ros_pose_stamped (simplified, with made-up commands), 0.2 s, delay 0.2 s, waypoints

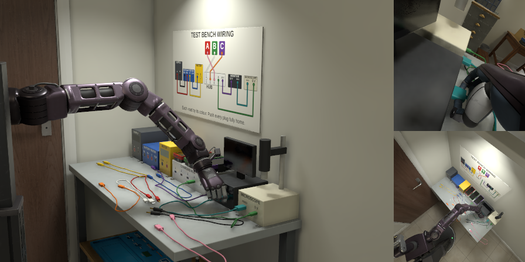R 40 -717 24, 4 -25 -97, -99 -15 0, 7, tips 12 26 89, 15 53 91, 5 38 52, -9 36 47, -19 35 43. Base. Camera -1281 -290 523, 95 -25 -19, -25 -97 0
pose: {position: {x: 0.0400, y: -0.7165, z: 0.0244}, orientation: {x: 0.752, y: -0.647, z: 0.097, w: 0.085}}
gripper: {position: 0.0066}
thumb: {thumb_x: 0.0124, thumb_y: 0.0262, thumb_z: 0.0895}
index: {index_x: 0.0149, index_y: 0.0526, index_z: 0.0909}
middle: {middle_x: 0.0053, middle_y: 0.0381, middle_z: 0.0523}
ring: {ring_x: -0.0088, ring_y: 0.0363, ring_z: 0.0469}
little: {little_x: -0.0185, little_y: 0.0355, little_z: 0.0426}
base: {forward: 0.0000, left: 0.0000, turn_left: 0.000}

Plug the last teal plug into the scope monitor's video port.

pose: {position: {x: 0.0406, y: -0.7184, z: 0.0235}, orientation: {x: 0.770, y: -0.625, z: 0.099, w: 0.082}}
gripper: {position: 0.0000}
thumb: {thumb_x: 0.0189, thumb_y: 0.0457, thumb_z: 0.0790}
index: {index_x: 0.0193, index_y: 0.0333, index_z: 0.0784}
middle: {middle_x: 0.0054, middle_y: 0.0372, middle_z: 0.0532}
ring: {ring_x: -0.0082, ring_y: 0.0349, ring_z: 0.0476}
little: {little_x: -0.0182, little_y: 0.0355, little_z: 0.0426}
base: {forward: 0.0001, left: 0.0000, turn_left: 0.000}
